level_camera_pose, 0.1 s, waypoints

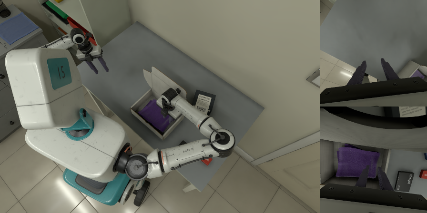R 44 1050 425, 0 100 0, 74 0 -68, 32. L -350 1006 718, 22 97 -10, 97 -21 9, 56. Base. Camera 1932, 0 90 43, 100 0 0
R511762356500600500574500432032 L413751430522597490597479509056 B500500500

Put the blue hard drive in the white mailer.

R512758355500600499574500433063 L412752429521597490598479507056
